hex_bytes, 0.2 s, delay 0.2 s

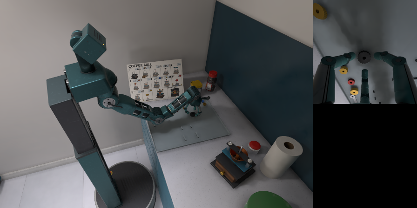R 222 951 927, 0 100 0, -44 0 -90, 53, tips 0 -36 152, 30 17 152, -30 17 152. Base. Camera 991, -3 68 73, 100 4 0

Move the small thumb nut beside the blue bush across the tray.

800800800800800800A0A8007C280A7EF7F08078197F6806800800800
